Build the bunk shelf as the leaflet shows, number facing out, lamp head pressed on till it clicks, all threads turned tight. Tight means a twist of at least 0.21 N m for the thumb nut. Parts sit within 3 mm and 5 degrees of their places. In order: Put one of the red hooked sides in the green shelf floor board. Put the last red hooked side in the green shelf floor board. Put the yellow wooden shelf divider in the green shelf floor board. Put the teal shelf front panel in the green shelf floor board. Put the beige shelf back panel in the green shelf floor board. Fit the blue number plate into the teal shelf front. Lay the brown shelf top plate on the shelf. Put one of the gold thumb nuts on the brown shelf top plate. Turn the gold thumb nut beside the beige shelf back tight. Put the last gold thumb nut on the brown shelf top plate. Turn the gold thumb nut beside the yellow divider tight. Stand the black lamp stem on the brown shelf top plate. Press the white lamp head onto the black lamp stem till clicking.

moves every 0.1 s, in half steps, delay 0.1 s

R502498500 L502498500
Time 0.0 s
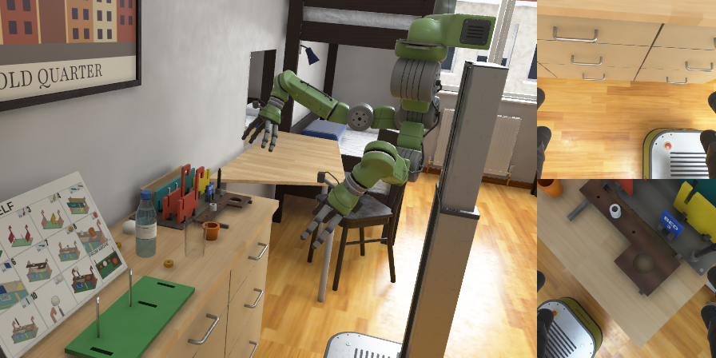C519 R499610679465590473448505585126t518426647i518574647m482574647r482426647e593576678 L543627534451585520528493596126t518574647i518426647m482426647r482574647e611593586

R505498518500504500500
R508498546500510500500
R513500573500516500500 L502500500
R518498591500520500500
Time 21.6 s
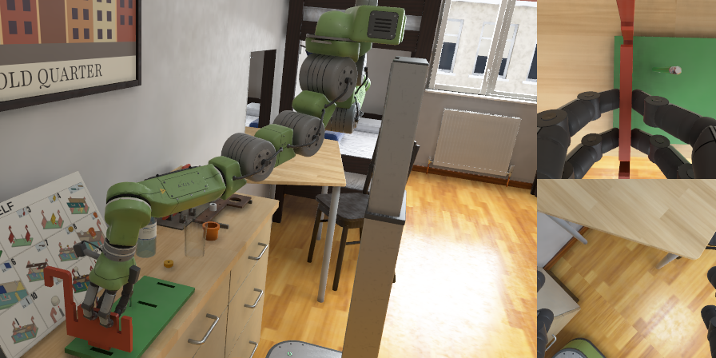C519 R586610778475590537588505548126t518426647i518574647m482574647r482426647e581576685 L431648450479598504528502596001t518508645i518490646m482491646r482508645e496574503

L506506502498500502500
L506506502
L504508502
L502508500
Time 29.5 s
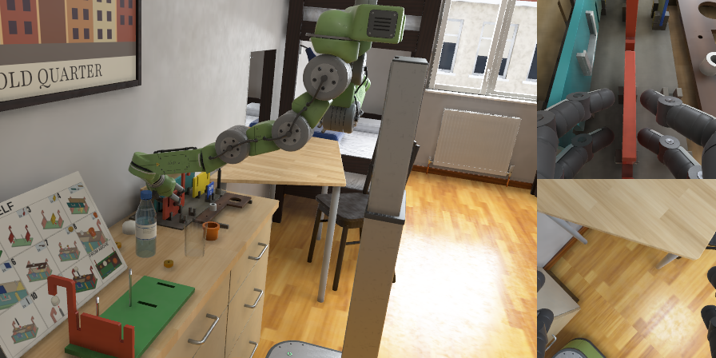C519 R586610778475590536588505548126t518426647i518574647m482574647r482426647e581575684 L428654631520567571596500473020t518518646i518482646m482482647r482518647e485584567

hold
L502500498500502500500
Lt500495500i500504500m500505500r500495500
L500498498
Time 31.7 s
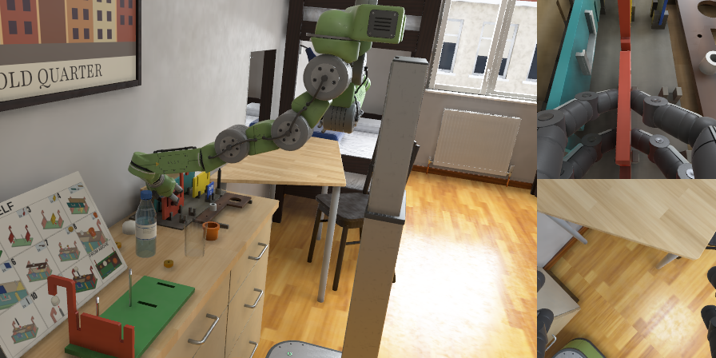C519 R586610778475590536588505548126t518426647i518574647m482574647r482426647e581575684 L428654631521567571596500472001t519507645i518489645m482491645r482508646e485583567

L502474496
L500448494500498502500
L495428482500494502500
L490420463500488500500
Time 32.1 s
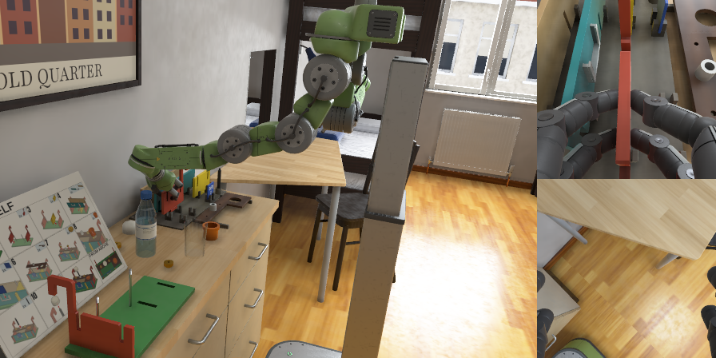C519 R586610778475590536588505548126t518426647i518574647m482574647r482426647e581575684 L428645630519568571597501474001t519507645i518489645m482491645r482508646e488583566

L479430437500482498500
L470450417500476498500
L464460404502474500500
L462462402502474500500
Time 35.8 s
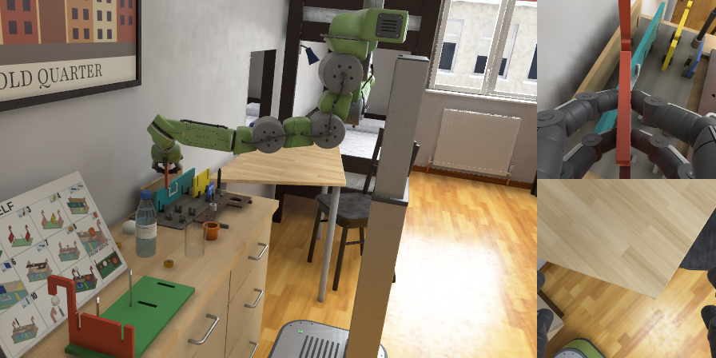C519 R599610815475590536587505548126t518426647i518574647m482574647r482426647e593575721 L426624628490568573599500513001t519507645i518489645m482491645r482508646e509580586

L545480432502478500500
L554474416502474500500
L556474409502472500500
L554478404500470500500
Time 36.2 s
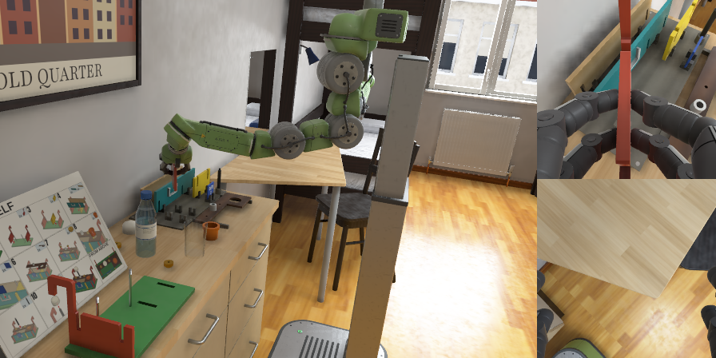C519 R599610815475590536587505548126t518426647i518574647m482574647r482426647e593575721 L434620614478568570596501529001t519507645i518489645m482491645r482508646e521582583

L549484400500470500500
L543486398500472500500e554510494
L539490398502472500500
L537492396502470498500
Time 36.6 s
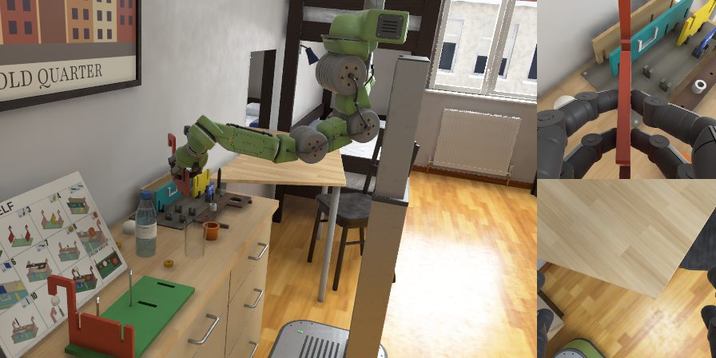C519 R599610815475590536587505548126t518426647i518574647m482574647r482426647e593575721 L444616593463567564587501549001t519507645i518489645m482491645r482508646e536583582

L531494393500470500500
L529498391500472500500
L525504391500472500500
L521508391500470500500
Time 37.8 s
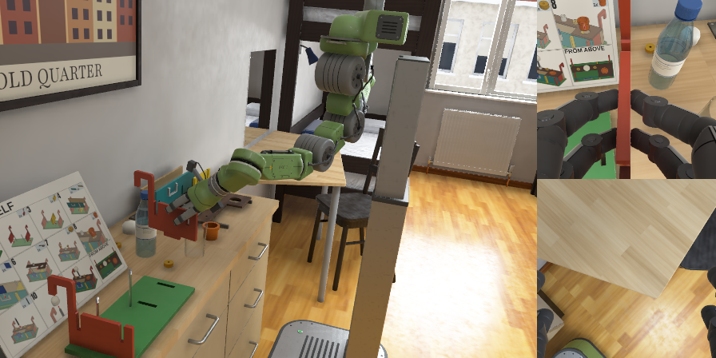C519 R599610815475590536587505548126t518426647i518574647m482574647r482426647e593575722 L451627524431566528538500593001t519507645i518489645m482491645r482508646e540587568

L496594454498478500500
L497596474498488500500
L501580488
L502558496
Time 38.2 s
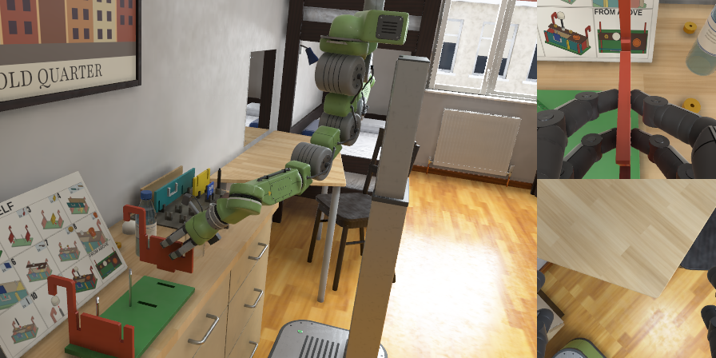C519 R599610815475590536587505548126t518426647i518574647m482574647r482426647e593575722 L451644517428567521528500596001t519507645i518489645m482491645r482508646e539591567

L502530498
L500510500
hold
L502500500
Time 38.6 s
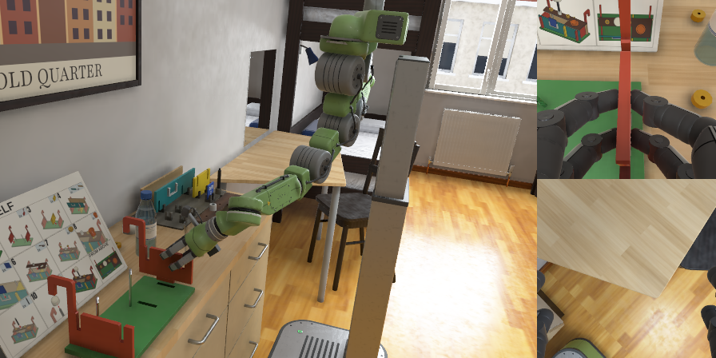C519 R599610815475590536587505548126t518426647i518574647m482574647r482426647e593575721 L451650517428567520528500596001t519507645i518489645m482491645r482508646e539593566

hold
hold
hold
L500500500
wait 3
L502502500498500502500
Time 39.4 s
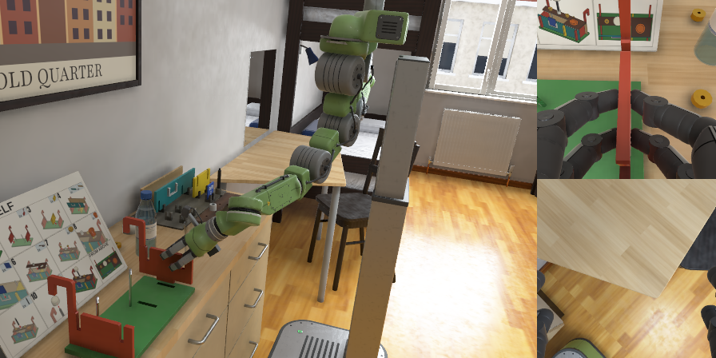C519 R599610815475590536587505548126t518426647i518574647m482574647r482426647e593575721 L451650517428567520528501596001t519507645i518489645m482491645r482508646e539593566

L502506502496500502500t499466475i500550453m500550454r500451457
L502508504496500502500
L502508504496500502500
L502510502496500502500
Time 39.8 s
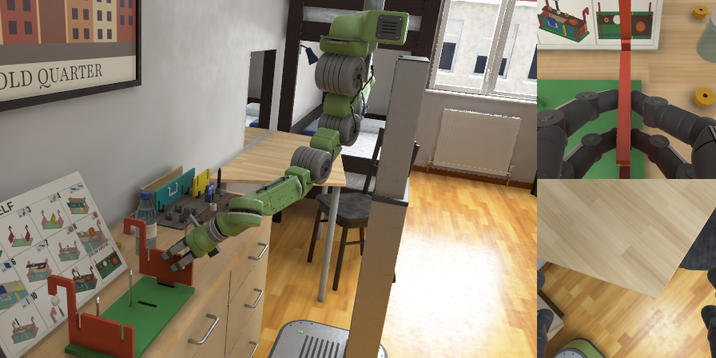C519 R599610815475590536587505548126t518426647i518574647m482574647r482426647e593575721 L451651518428566518528504596001t518507645i518490645m482491645r482508646e540595568

L500510500
L500508500
L500508500
L502510500
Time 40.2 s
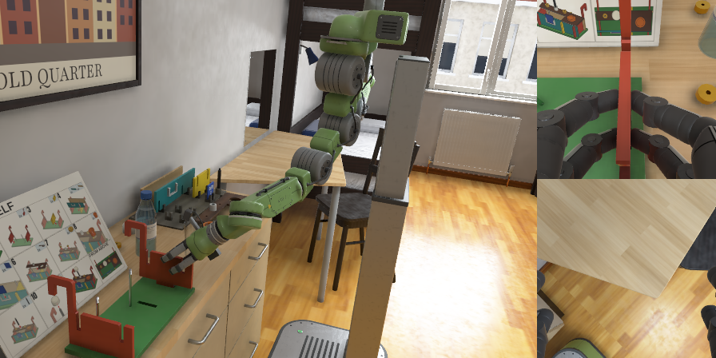C519 R599610815475590536587505548126t518426647i518574647m482574647r482426647e593575721 L451653518427566517528505596001t518507645i518490645m482491645r482508646e540595568

L502510500
L500512498
L500510498
L500508500
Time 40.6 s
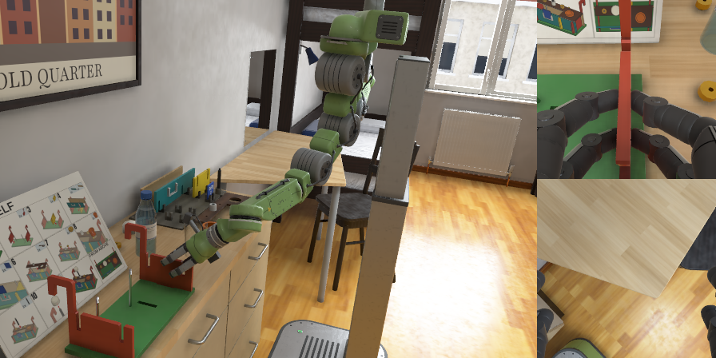C519 R599610815475590536587505548126t518426647i518574647m482574647r482426647e593575721 L451655518427566518528505596001t518507645i518490645m482491645r482508646e540596568

L502504500
hold
hold
Lt500473482i500542467m500542468r500459471
Lt500490495i500517492m500517492r500484493
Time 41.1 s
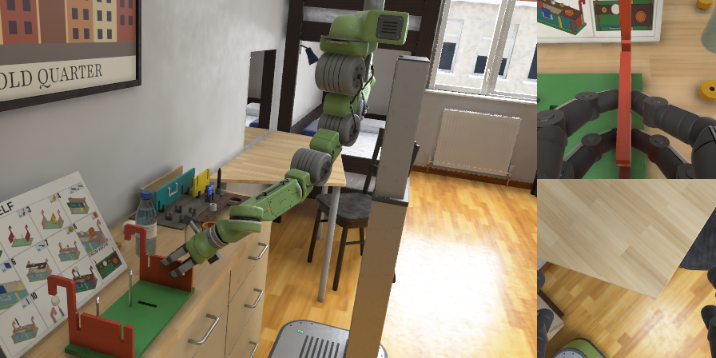C519 R599610815475590536587505548126t518426647i518574647m482574647r482426647e593575721 L451655518427566517528505596002t518507645i518489645m482491646r482509646e539596568

Lt500501500i500500501m500500501r500500501
Lt500501500i500499500m500499500r500501500
L500506500t500501500i500499500m500499500
Lt500501499i500499499m500499499r500501499
Lt500505499i500495499m500495499r500506499
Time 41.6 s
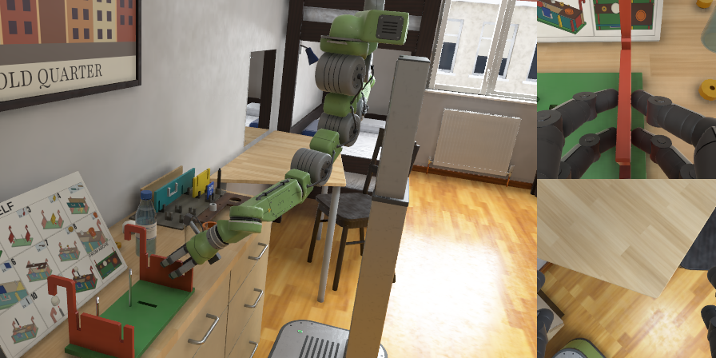C519 R599610815475590536587505548126t518426647i518574647m482574647r482426647e593575721 L451656518427566517528505596007t518510645i518487646m482488646r482511646e539596568

Lt500508501i500494500m500494500r500508500
hold
Li500499501r500503501
L502494498i500500501
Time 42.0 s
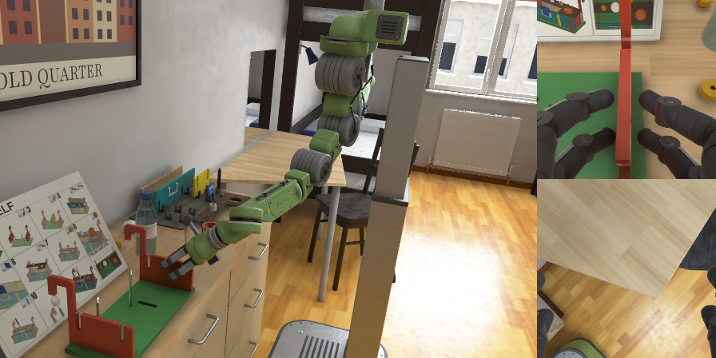C519 R599610815475590536587505548126t518426647i518574647m482574647r482426647e593575721 L451656518427566517528505596020t518518646i518481646m482482646r482518646e539596568

L500478498
L500460500
L500452500
L502458500
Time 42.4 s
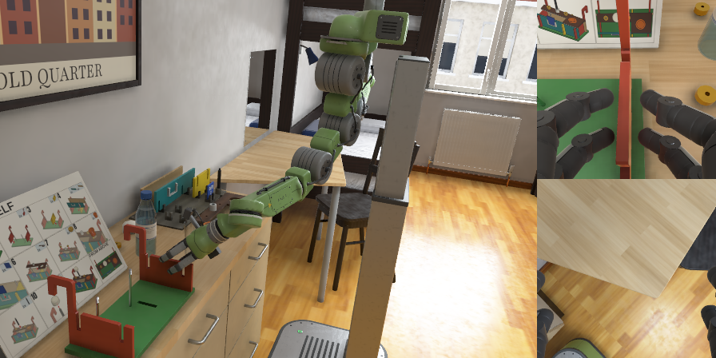C519 R599610815475590536587505548126t518426647i518574647m482574647r482426647e593575721 L451649518427566517527505596020t518518646i518482647m482482646r482519647e540594569

L502476500
hold
hold
hold
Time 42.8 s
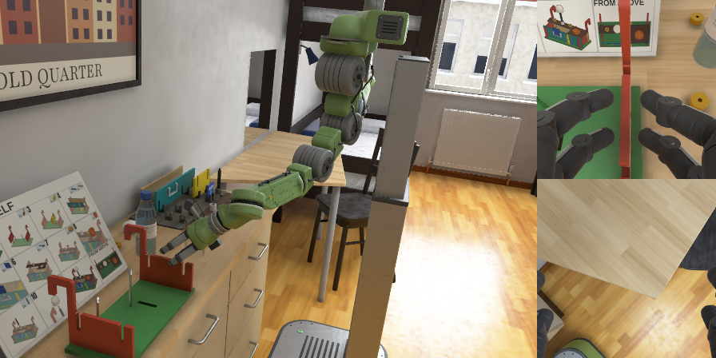C519 R599610815475590536587505548126t518426647i518574647m482574647r482426647e593575721 L451646518427566517528505596020t518518646i518482647m482482646r482518647e540593569

hold
Re500492498 L500476508500502500500e500482504
L499456522500508498500
L497456556498516494500
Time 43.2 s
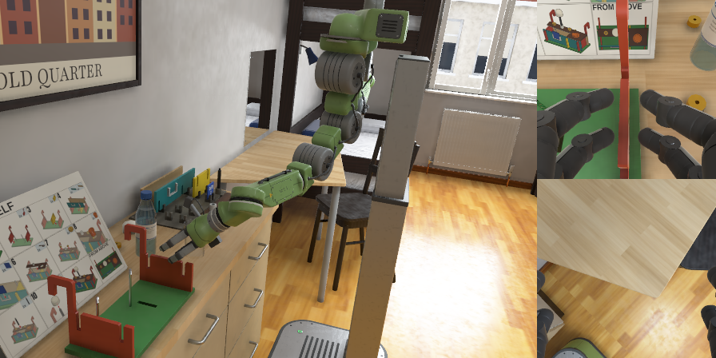C519 R599609815475590537587505548126t518426647i518574647m482574647r482426647e593574721 L451641520428567519530505595020t518518646i518482647m482482646r482518647e541590570

L498472588496524490500
L495476604496528490500
L495480608497530488500
L495482608497530488500
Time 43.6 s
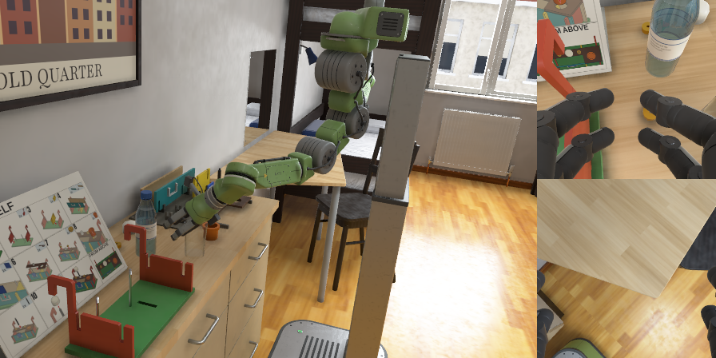C519 R599610815475590536588505548126t518426647i518574647m482574647r482426647e593574721 L450637538436572528545505589020t518518646i518482647m482482646r482518647e542589575

L495484608496530490500
L495486608496530490500
L497488608494530490500
L497490610494530492500
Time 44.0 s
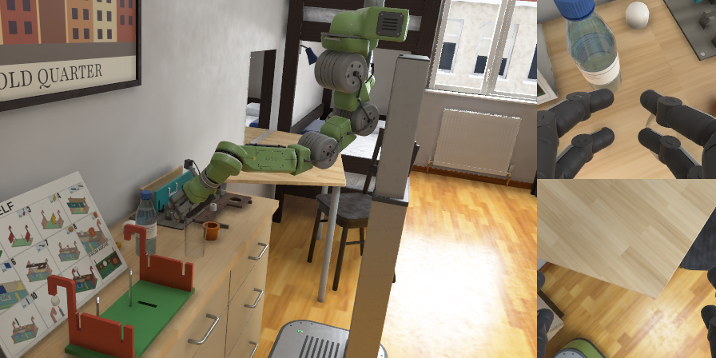C519 R599610815475590536587505548126t518426647i518574647m482574647r482426647e593574721 L449633564451579538565504576020t518518646i518482647m482482646r482518647e544586582

L495494610494530492500
L495494610494530492500
L495496608492530492500
L495498610492530492500
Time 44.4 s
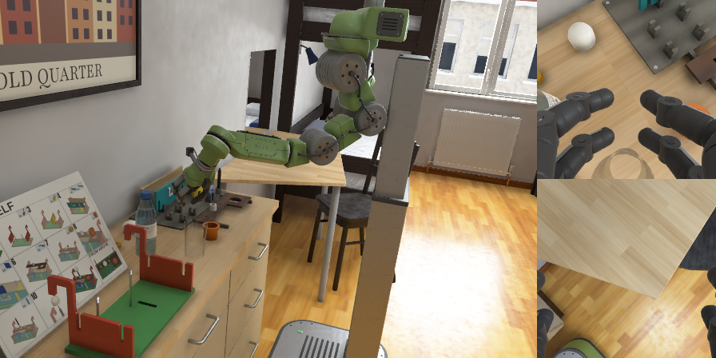C519 R599610815475590536587505548126t518426647i518574647m482574647r482426647e593574721 L449632585463583542578504562020t518518646i518482647m482482646r482518647e544585585

L495500610492530492500
L495500610492530494500
L495500608492528494500
L497502608492528496500
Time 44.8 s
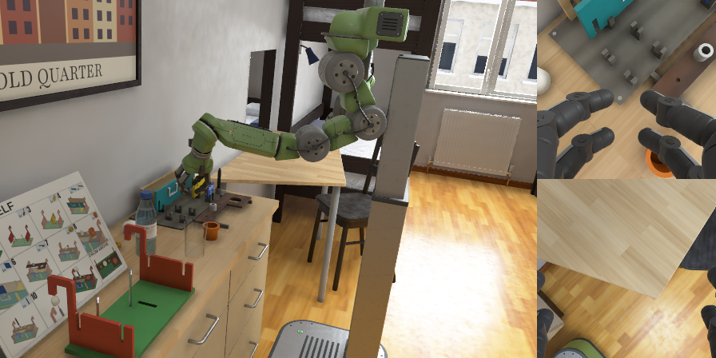C519 R599610815475590536587505548126t518426647i518574647m482574647r482426647e593574721 L448633609477588542590503544020t518518646i518482647m482482646r482518647e540583587

L495502608490528496500
L495504608490528496500
L497506608490528496500
L497508610490528498500
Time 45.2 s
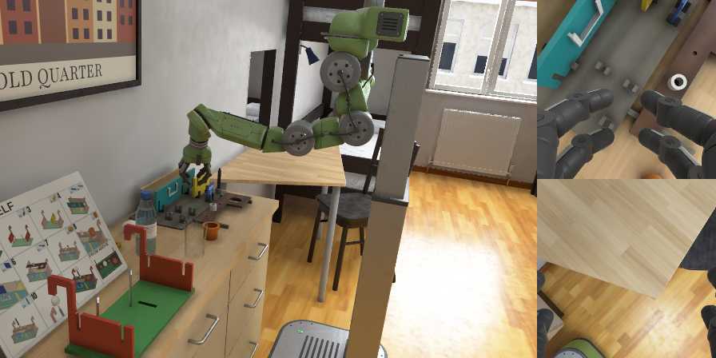C519 R599610815475590536587505548126t518426647i518574647m482574647r482426647e593574721 L447634633489592538597502524020t518518646i518482647m482482646r482518647e531581592

L495508608490530498500
Re500498500 L497510608492530498500e445492556
L497512606490528500500
L497516606490528502500
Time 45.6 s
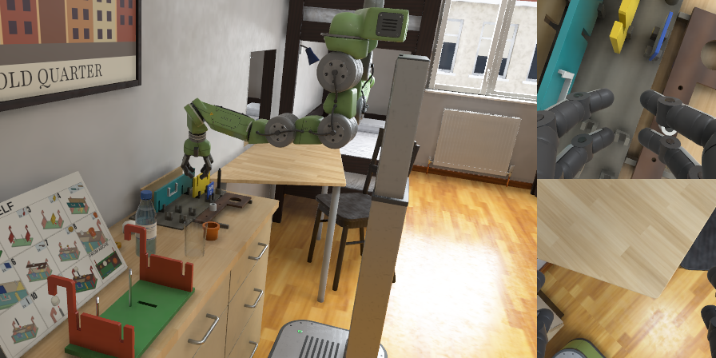C519 R599610815475590536587505548126t518426647i518574647m482574647r482426647e593574721 L446637659500595531600500500020t518518646i518482647m482482646r482518647e516578607

L497516608490528502500
L497518604490526502500
L497516598492526502500
L498512576494520502500
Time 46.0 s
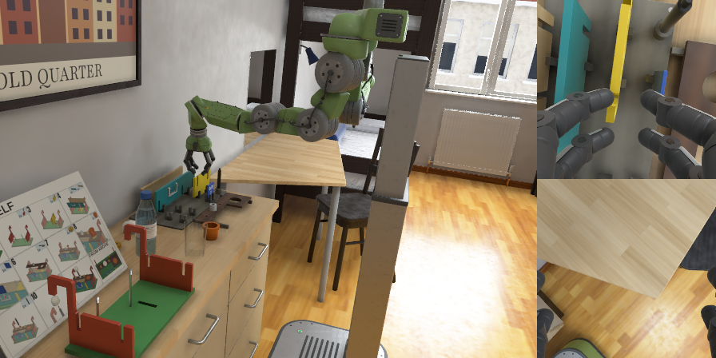C519 R599610815475590536588505548126t518426647i518574647m482574647r482426647e593574721 L446640680505597523598500482020t518518646i518482647m482482646r482518647e508574619

L498508552496514502500
L499504524498508502500
hold
L502498496
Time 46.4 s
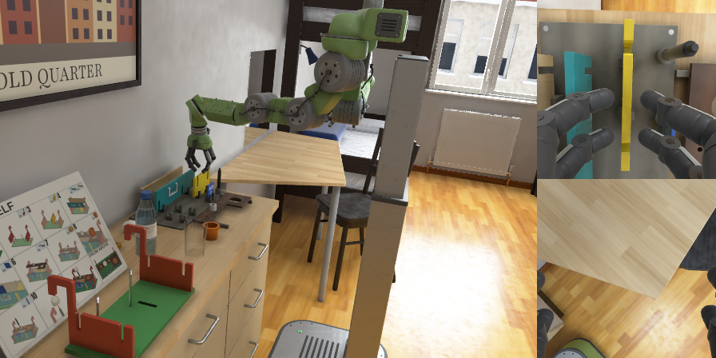C519 R599610815475590536587505548126t518426647i518574647m482574647r482426647e593574721 L445642690506598519596499472020t518518646i518482647m482482646r482518647e502568630

hold
hold
hold
L500518498
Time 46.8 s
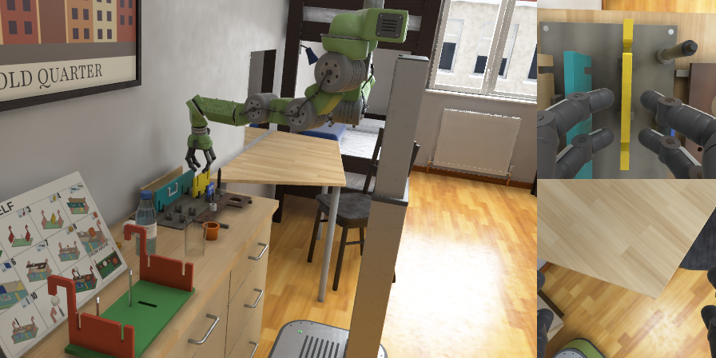C519 R599610815475590536587505548126t518426647i518574647m482574647r482426647e593574721 L445642690506598520596500473020t518518646i518482647m482482646r482518647e502568630

L500534496
L500540496502500500500
L500534496
L502520496
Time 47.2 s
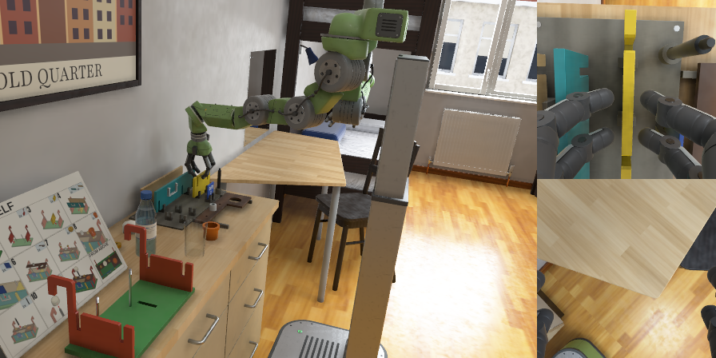C519 R599610815475590536587505548126t518426647i518574647m482574647r482426647e593574721 L445650690506598520596500472020t518518646i518482647m482482646r482518647e501570630

hold
hold
hold
hold
hold
